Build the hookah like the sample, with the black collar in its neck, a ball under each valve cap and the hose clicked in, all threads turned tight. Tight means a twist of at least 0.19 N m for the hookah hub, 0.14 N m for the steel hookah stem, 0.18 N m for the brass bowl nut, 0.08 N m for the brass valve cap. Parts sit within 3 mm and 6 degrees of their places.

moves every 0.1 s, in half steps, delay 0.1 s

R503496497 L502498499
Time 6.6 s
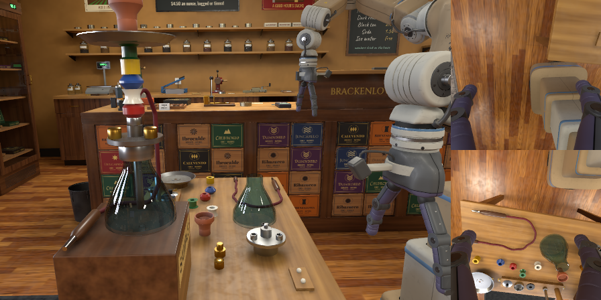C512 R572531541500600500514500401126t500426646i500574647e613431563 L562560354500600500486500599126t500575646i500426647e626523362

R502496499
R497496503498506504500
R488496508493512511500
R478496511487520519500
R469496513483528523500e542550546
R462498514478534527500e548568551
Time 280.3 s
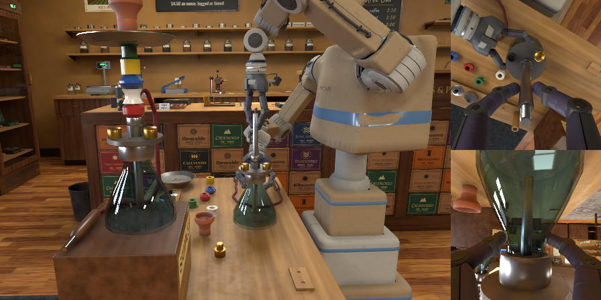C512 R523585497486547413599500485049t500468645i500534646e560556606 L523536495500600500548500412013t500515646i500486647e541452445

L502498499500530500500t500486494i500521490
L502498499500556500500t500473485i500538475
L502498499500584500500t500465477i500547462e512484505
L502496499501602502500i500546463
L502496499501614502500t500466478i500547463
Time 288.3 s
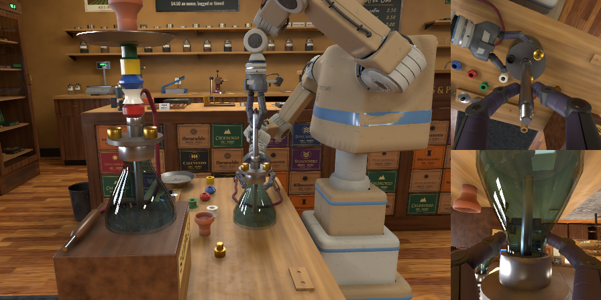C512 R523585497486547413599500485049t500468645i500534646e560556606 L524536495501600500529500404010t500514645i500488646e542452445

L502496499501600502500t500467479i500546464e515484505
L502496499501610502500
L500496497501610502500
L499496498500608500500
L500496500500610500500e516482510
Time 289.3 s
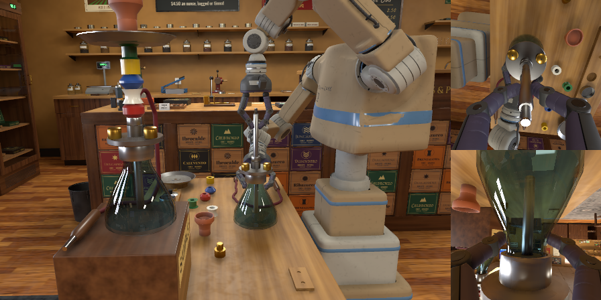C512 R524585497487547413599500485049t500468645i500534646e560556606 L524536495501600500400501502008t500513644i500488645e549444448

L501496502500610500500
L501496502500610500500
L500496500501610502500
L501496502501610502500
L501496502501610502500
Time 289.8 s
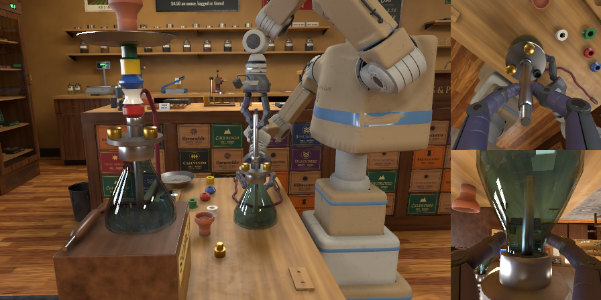C512 R524585497487547413599500485049t500468645i500534646e560556606 L524537495500600500446500584008t500513644i500488645e553441451

L501496502501604502500
L501496502500594500500
L501496502500570500500
L501496502501546502500e493504495
L501496502501532502500
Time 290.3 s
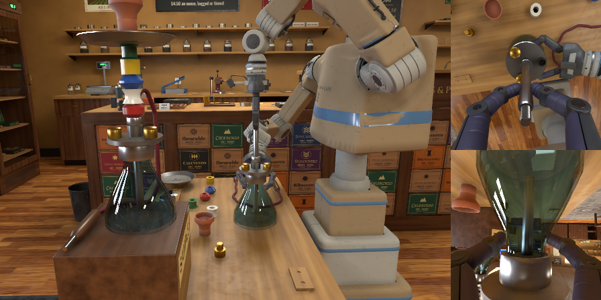C512 R524585497487547413599500485049t500468645i500534646e560556606 L524537495500600499521500598008t500513645i500488645e555439452

L501496502502530499500
L501496502500530500500
L501496502500528500500
L501496502501528502500
L501496502503530500500e497502497
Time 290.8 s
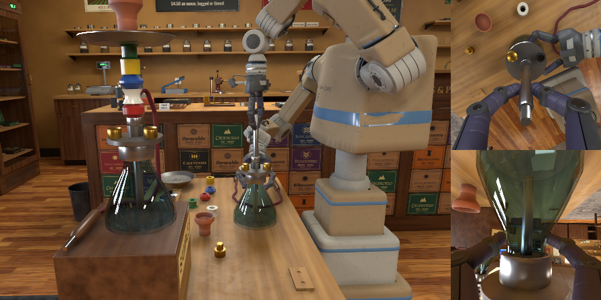C512 R524585497487547413599500485049t500468645i500534646e560556606 L524537495500600500546500589008t500513645i500488645e555439452

L501496502500530500500e492506494
L501496502500528500500
L501496502500528500500
L501496502500528500500
L501496502500530500500
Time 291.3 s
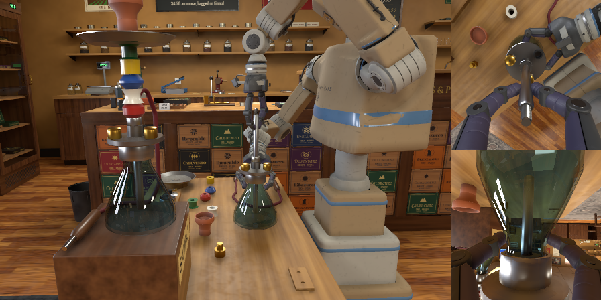C512 R524585497487547413599500485049t500468645i500534646e560556606 L524537495500600500567500574008t500513645i500488645e555440452

L501496502501530502500
L501496502501530502500
L501496502500528500500e496502498
L501496502500530500500
L501496502502528499500e489508493
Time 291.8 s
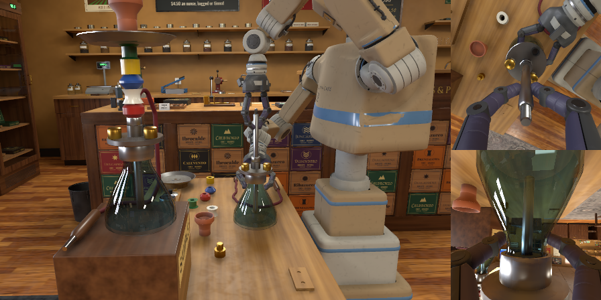C512 R524585497486547413599500485049t500468645i500534646e560556606 L524537495500600500583500556008t500513645i500488645e555439452

L501496502500522500500
L501496502500516500500
L501494502500512500500
L501496502500510500500
R503498500500500500500 L503498500500500500500
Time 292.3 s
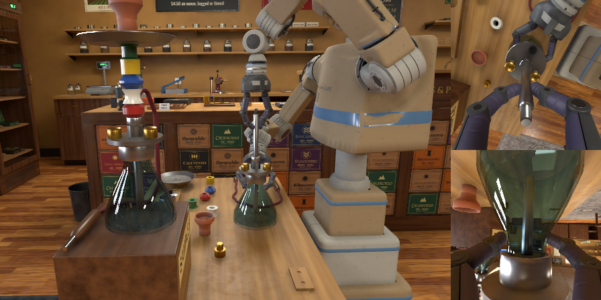C512 R524585497486547413599500484049t500468645i500534646e560556606 L524537495501600500591500540008t500513645i500488645e554440452

hold
hold
R500498500
hold
Lt500470482i500543470
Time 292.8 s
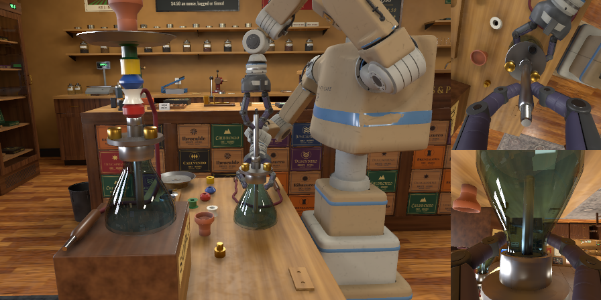C512 R524585497486547413599500484049t500468645i500534646e560557606 L524537495501600500591500541008t500513645i500488645e554440452

Lt500486494i500522490
R501498502 Lt500501500i500500501
L503496500t500503500i500498500
L503498500t500504500i500497500
Li500498499
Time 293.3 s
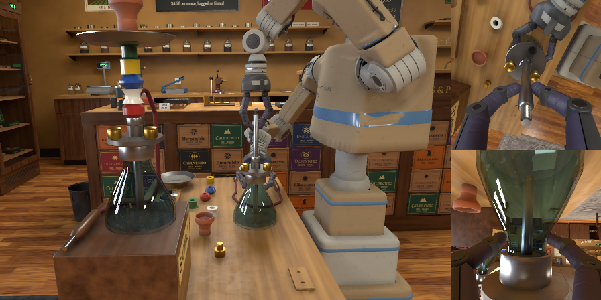C512 R524585496486547413599500484049t500468645i500534646e560557606 L524536495500600500591500541014t500516645i500485647e554440452

Lt500501500
Lt500499500
hold
hold
hold
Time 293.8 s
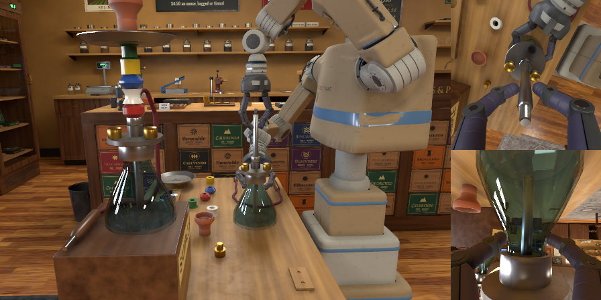C512 R524585497486547413599500484049t500468645i500534646e560556606 L524537495501600500591500541016t500516645i500484646e554440452

Lt500501500i500498500
Lt500503501
Li500498501
Li500498501
Rt500528490i500456482 Lt500501500
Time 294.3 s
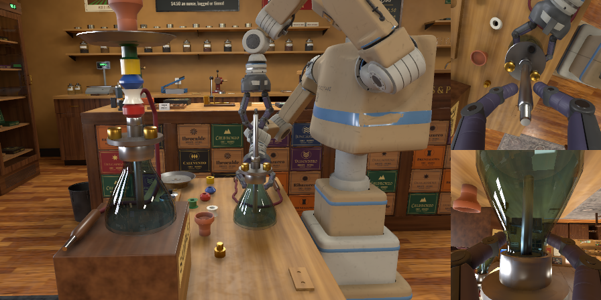C512 R524585497486547413599500484049t500468645i500534646e560556606 L524537495501600500591500541020t500519646i500482646e554440452

Rt500513497i500479495 Lt500501500
Rt500499500i500501500
Rt500498500i500502500
Rt500496500i500504500
Rt500492500i500507500
Rt500491500i500507500
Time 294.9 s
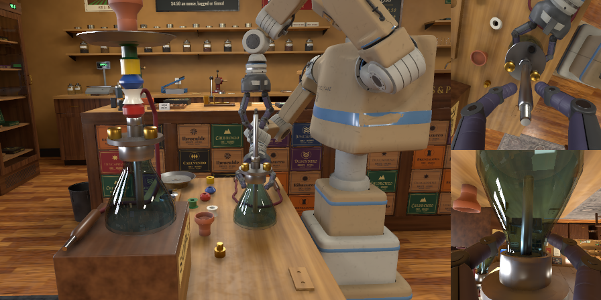C512 R524585497486547413599500484056t500465645i500537647e560556606 L524537495501600500591500541022t500520646i500481647e554440452

Rt500495501i500504500
Ri500501500
hold
R502496499
hold
R502496499
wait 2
R506492529 L502470499
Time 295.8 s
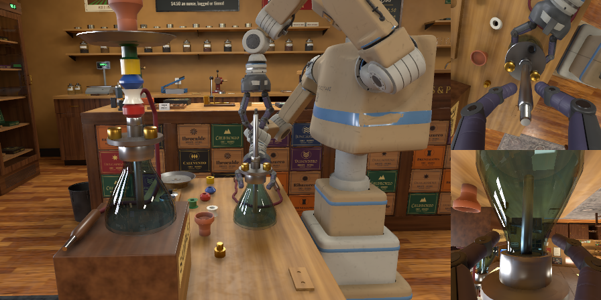C512 R524584497486547413599500484068t500457646i500543647e560556606 L524537495501600500591500541022t500520646i500481647e554440452

R508488562502502499500 L502440499
R493490593512510492500 L503420500
R467498607523520483500 L505420496500494500500e524482488
R438510606530528480500 L504432471502468499500
R416518595536532480500 L503452442502440499500e505496444
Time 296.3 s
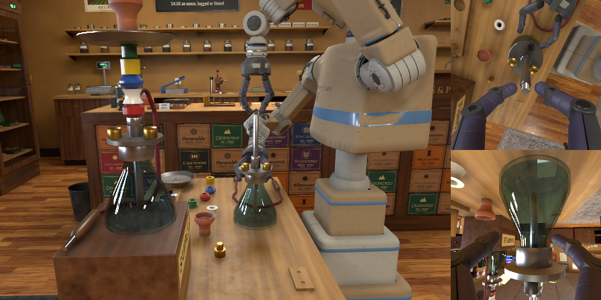C512 R520584517482556419597495475068t500457646i500543647e559549620 L524521495500600500590500544022t500520646i500481647e561435447

R399524586537536482500 L504478415499424498500e496506427
R397526580537536485500 L505498407499424498500
R401526571535534489500 L504508421497438500500
R404524569535532491500 L505508441497454500500
R425520554527524495500 L504504471498476501500
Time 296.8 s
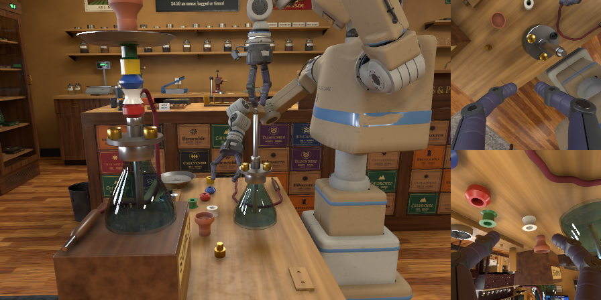C512 R494591539471580448584494445068t500457646i500542647e546539617 L524518475501600501549499587022t500520646i500481647e561436430

R447514537521516497500 L504500489
R475506516513510500500
R494500505 L503498500
hold
R502496499
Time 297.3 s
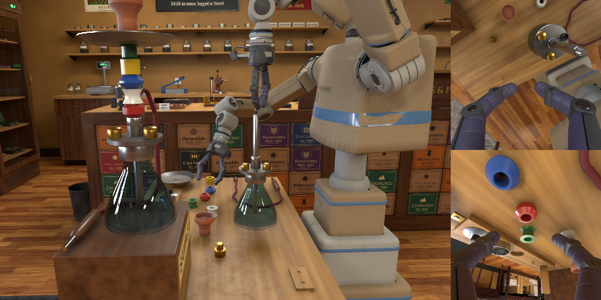C512 R484595546468587462577500436068t500457646i500542647e542536613 L524519473500600500543499590022t500520646i500481647e561436428

R500500497t500505500i500495500
R498520494
R496544493t500505500i500495500
R495556491t500505500i500495500
R495554491500500500500t500504499i500494499
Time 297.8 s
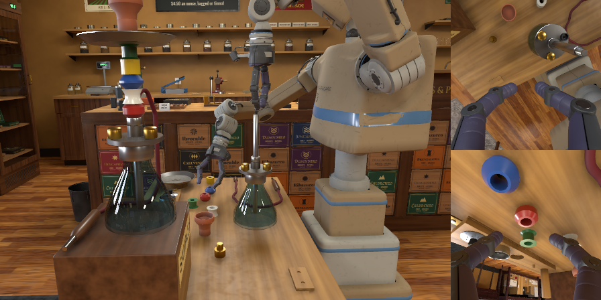C512 R483601545468587462577500436059t500462646i500538647e543539611 L524519473500600500543500590022t500520646i500481647e561437429

R496542493t500514497i500480496
R498530494t500505499i500494499
R499514496t500498501i500503501
R502504499t500493501i500510502
Rt500495501i500507501
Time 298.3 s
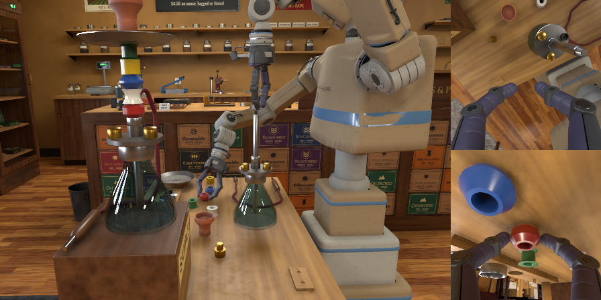C512 R482610543468587462577500436045t500469646i500530646e543541608 L524519473500600500543500590022t500520646i500481647e561436429

Ri500502500
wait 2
Rt500512500i500489500
Ri500488500
Rt500512500i500488500
Rt500502500i500501500
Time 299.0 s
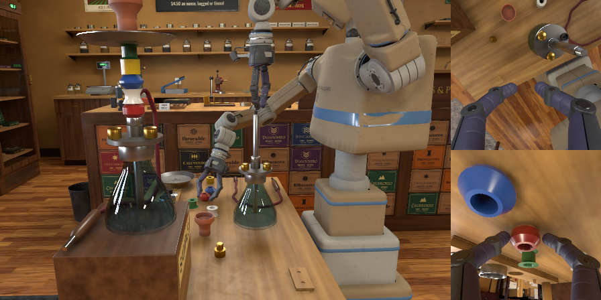C512 R482610543468587462577500436036t500474646i500527647e543541608 L524519473500600500543500590022t500520646i500481647e561436429

Rt500505498i500493498
Rt500510496i500485495
Rt500513495i500478493
Ri500479493
Rt500513496
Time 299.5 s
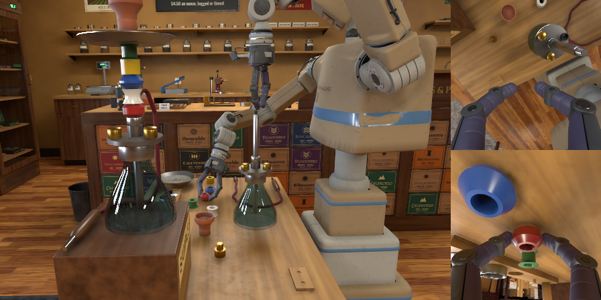C512 R482610543468587462577500436033t500476646i500526646e543541608 L524519473500600500543500590022t500520646i500481647e561436429

hold
R503482497500498500500
R505454496500494500500
R509422489500486500500
R519396479500474500500
R527382470500466500500
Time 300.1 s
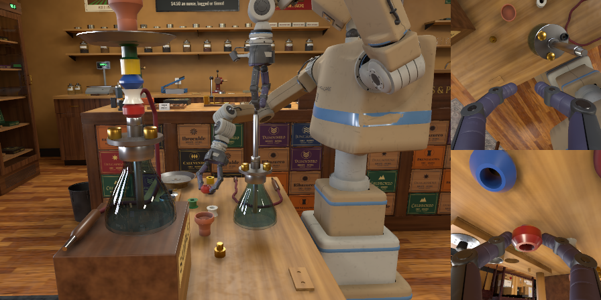C512 R484596541472586458583500445033t500476646i500526646e540536610 L524519473500600500543500590022t500520646i500481647e561436429

R530376464500464500500e453420498
R536374459500464500500e449394499
R539380459500466497500e454384495
R542380457500466497500e461378488
R544380452500466497500e469370482
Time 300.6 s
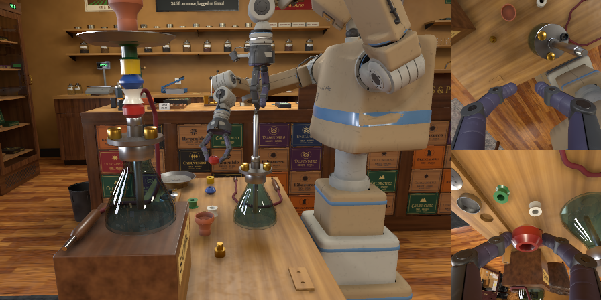C512 R493566530485586452596500472033t500476646i500526646e529511609 L524519473500600500543500590022t500520646i500481647e561436429

R547380450500466500500e481372477
R548384449500466500500e491378468
R550384444499466498500e498388457
R552386440500466497500e503396445
R556392436502466499500e508410438
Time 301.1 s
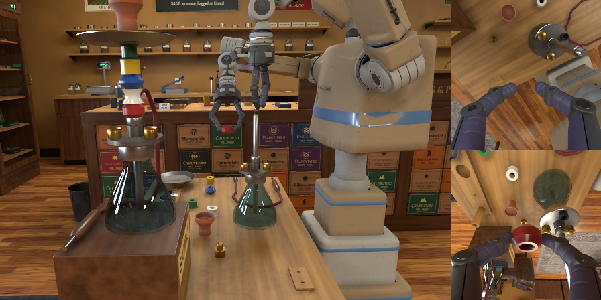C512 R505537517500586450600500501033t500476646i500526646e527481601 L524519473500600500543500590022t500520646i500481647e561436429

R559398434500464500500e512420434
R562412431499464498500e518426432
R564424427499464498500e523434425
R556452436500472500500
R544484452500480500500
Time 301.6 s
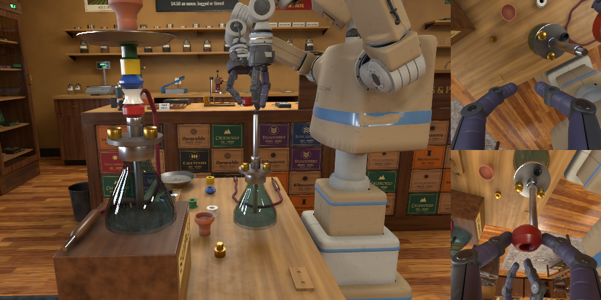C512 R521516499515587453595500531033t500476646i500526646e532463583 L524519472500600500543500590022t500520646i500481647e561437429

R525502476500488500500
R510504494
hold
hold
hold
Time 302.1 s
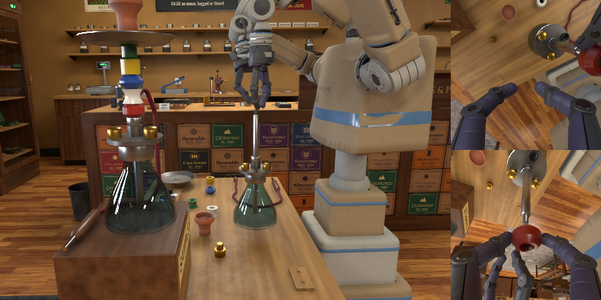C512 R524517496518587454593500536033t500476646i500526646e532463579 L524519472500600500543499590022t500520646i500481647e561437429

hold
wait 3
R500502503
R498506501
R498506501
R501508502
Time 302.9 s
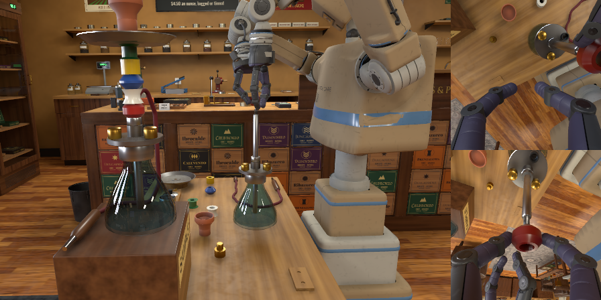C512 R523518496518587454593500536033t500476646i500526646e531464580 L524519472500600500543499590022t500520646i500481647e561437429

R503516500
R503524500
R503528500
R503532503
R503538503
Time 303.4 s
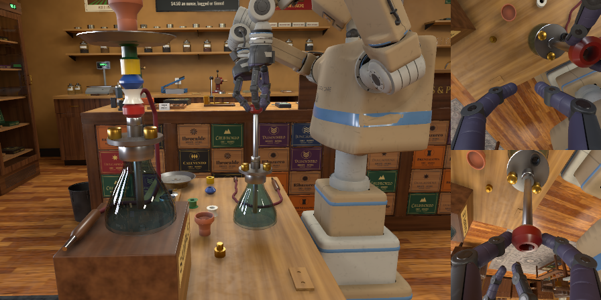C512 R523525496518587454593500536033t500476646i500526646e529468580 L524519472500600500543499590022t500520646i500481647e561437429

R503548503
R503552500
R503554500
R503556500
R504554502
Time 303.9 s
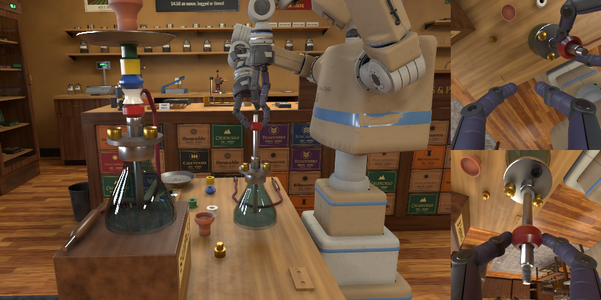C512 R523539496518587454593500536033t500476646i500526646e526477581 L524519472500600500543499590022t500520646i500481647e561437429

R503556503
R501554502
R501552502
R503546503
R503534503
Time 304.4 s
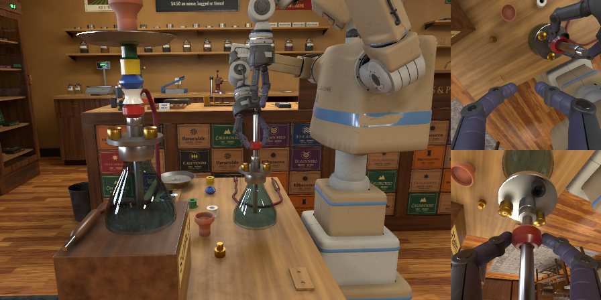C512 R523552496518587454593500536033t500476646i500526646e524484581 L524519472500600500543499590022t500520646i500481647e561437429

R501520502498502501500
R503508500
hold
hold
R501498502t500509497i500484495
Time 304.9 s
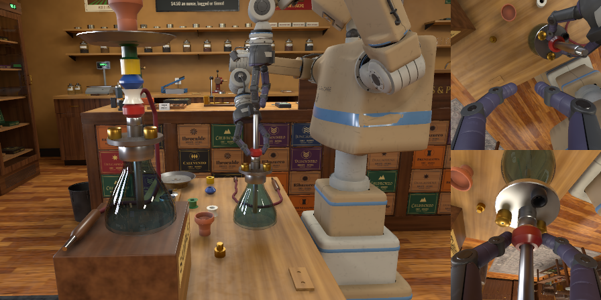C512 R523557496517587453594500535034t500475646i500526646e524488581 L524519472500600500543499590022t500520646i500481647e561437429

Rt500503499i500494499
Rt500499500i500501500
Rt500497500i500503500
Rt500496500i500505500
Rt500493500i500507500
Ri500504500
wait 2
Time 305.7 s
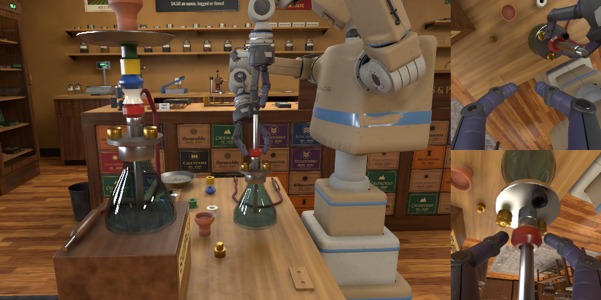C512 R523557496517587453594500535048t500467646i500533646e524488581 L524519472500600500543499590022t500520646i500481647e561437429

hold
R494492524 L503498476e494508481
R482488550500502500500 L504498452e496512461
R463500568502516499500 L503498445e498516454
R450524571500534497500 L502496453e497516463
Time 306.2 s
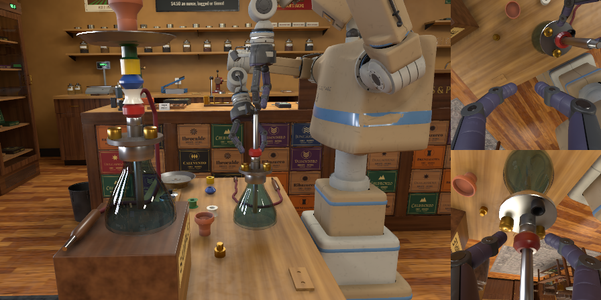C512 R519556504515587453595500531049t500467646i500533646e524488589 L524519465500600501543499590022t500520646i500481647e562438422

R438556560500550497500 L504498473
R433582544500558497500 L503498492
R433598526502560499500
R434606512501562502500
R443602501501558504500
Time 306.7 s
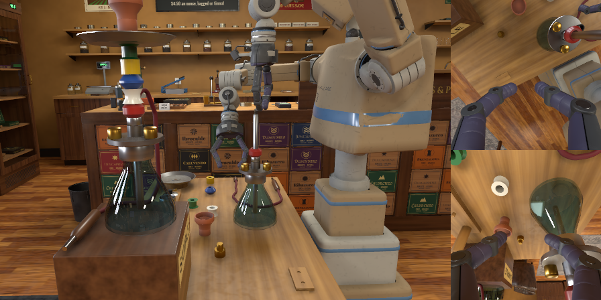C512 R501577514493587451598498482049t500467646i500533646e525503597 L524519461500600500543499590022t500520646i500481647e562440419

R451596495501554504500e505564472
R461576494501542504500
R474554494500530503500
R489526496500516503500
R497506500
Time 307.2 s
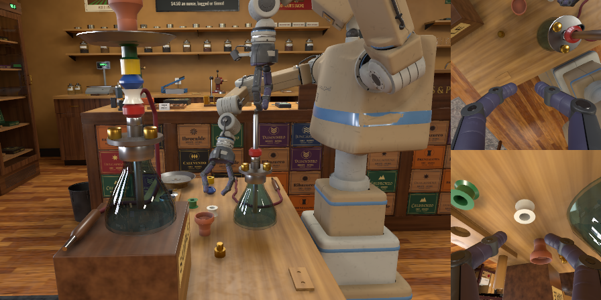C512 R491595513477587456588499452049t500467646i500533646e526515592 L524519461500600500543499590022t500520646i500481647e562440419

hold
hold
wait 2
R503496497
hold
R502496499
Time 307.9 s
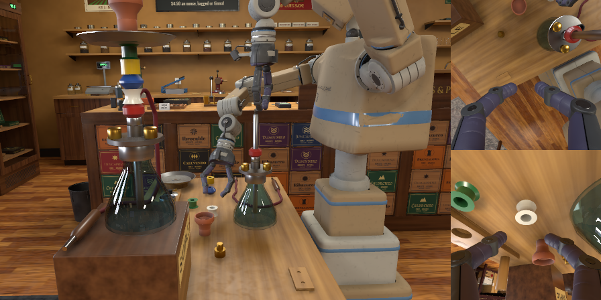C512 R491595512476587456587500451049t500467646i500533646e526515592 L524519461500600500543499590022t500520646i500481647e562440419

hold
L503496503
R501500502
R500520497498502501500
R496544493 L503498500
R495556491
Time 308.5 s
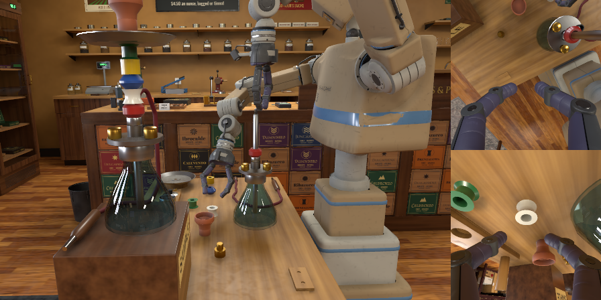C512 R491598512475586456587500451049t500467646i500533646e527518590 L524518461500600500543500590022t500520646i500481647e562440419

R496554493
R498542494
R499530496
R500514500
R503504500
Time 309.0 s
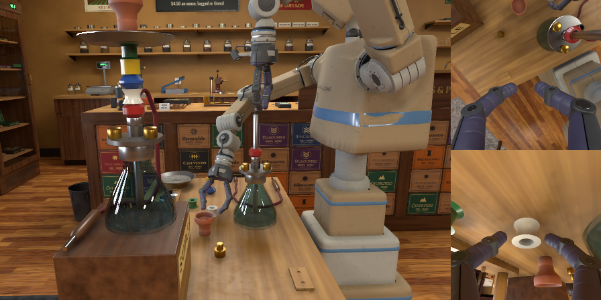C512 R489610510475586456587500451049t500467646i500533646e528524586 L524518461500600500543499590022t500520646i500481647e562440419

R501498502
hold
Rt500505500i500494500
Rt500512500i500488500
Ri500488500
Rt500512500i500488500
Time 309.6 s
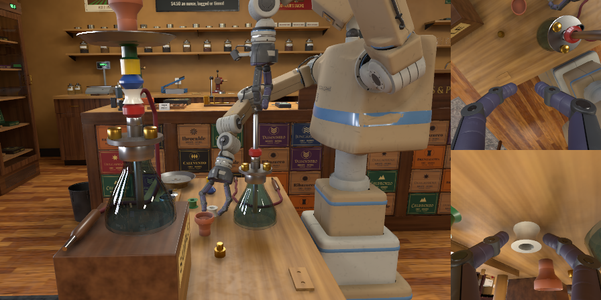C512 R489610510475586456587500451035t500474646i500526647e529524586 L524519461500600500543499590022t500520646i500481647e562440419

Rt500502499i500496499
Rt500506497i500488496
Rt500511495i500481492
Rt500513495i500480492
Rt500514496i500480493
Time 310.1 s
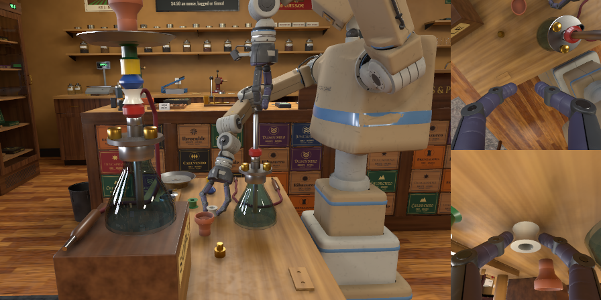C512 R489610510475586456587500451031t500475646i500524646e529524586 L524519461500600500543499590022t500520646i500481647e562440419

hold
R503492500
R503468500500498500500
R504436502500494500500
R510404502500484500500
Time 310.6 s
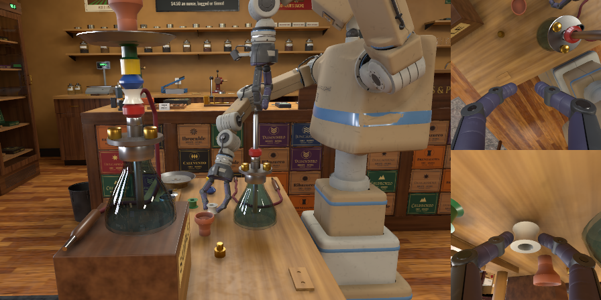C512 R490604510476586456588500452031t500476646i500524646e527521587 L524519461500600500543499590022t500520646i500481647e562440419

R517380501500476500500e480420522
R521368500502472499500
R526364499502472499500
R528362499500472497500
R530366498500472497500
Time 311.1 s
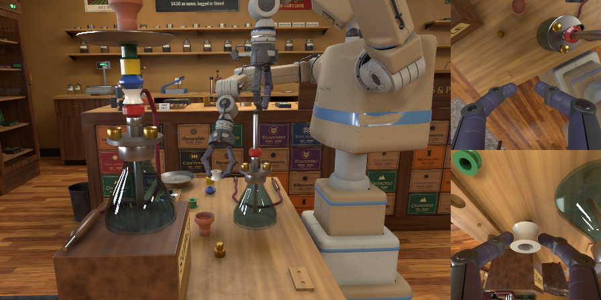C512 R495572510486586452596500473031t500476646i500524646e524500593 L524519461500600500543499590022t500520646i500481647e562440419

R531366497499474498500
R536366493500474500500
R542370491502474499500
R545370485500472497500e515414484
R554374477499472498500
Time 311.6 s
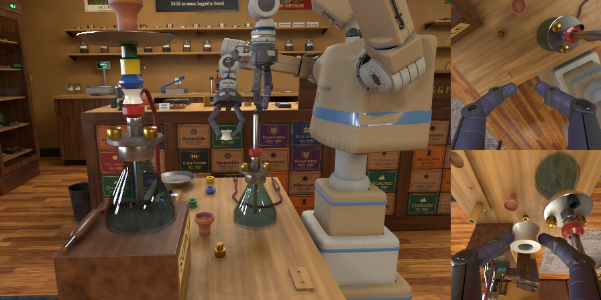C512 R504539508498586450600500495031t500476646i500524646e526479593 L524519461500600500543499590022t500520646i500481647e562440419

R562380468499472498500
R572400458500474500500
R575422452500478500500
R561458461502484499500
R542488472500488497500
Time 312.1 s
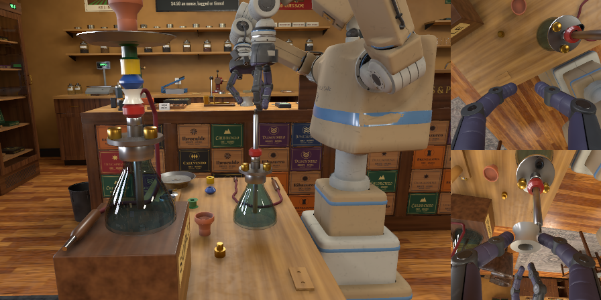C512 R521516498507587451599501516031t500476646i500524646e531464584 L525518461500600500543499590022t500520646i500481647e562440419

R521502487499494498500
hold
R504498502
hold
hold
hold
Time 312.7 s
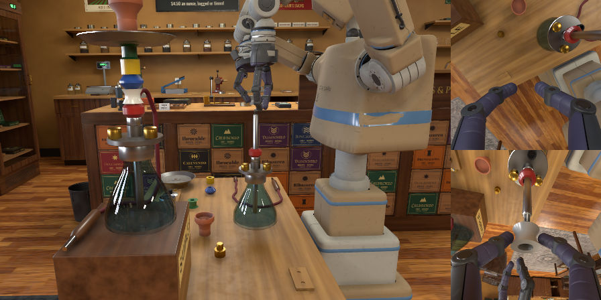C512 R523517496509586450598500518031t500476646i500524646e531465583 L524519461500600500543499590022t500520646i500481647e562440419

R503500503
hold
hold
R503498503
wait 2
R503500503
R503504503
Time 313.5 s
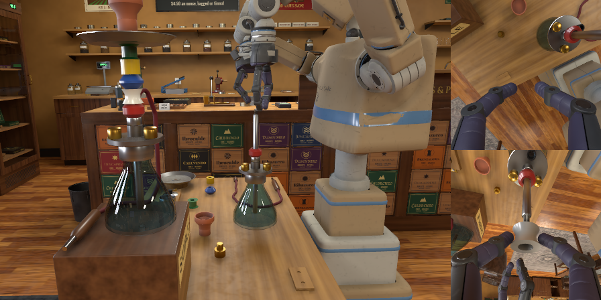C512 R523518496509586450598500518031t500476646i500524646e530465583 L524519461500600500543499590022t500520646i500481647e562440419

R503506503
R503508503
R503514503
R503524503
R503528503
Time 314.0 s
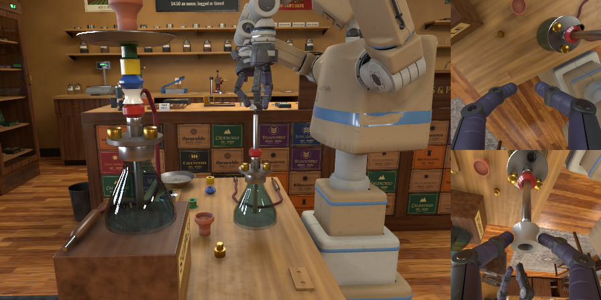C512 R523521496509586450598500519031t500476646i500524646e530467584 L524519461500600500543499590022t500520646i500481647e562440419

R501530502
R501538502
R503546503
R503552503
R503556503
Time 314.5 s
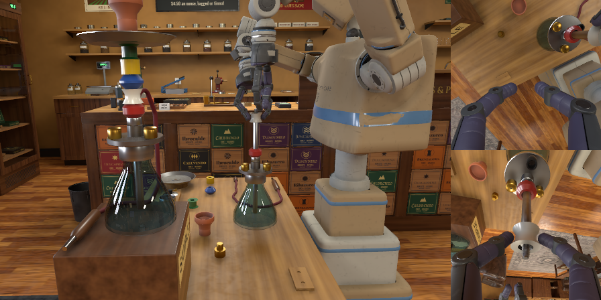C512 R523533496509586450598500519031t500476646i500524646e527475584 L524519461500600501543499590022t500520646i500481647e562440419

R501556504
R501556504
R501550504
R503544503
R503534503
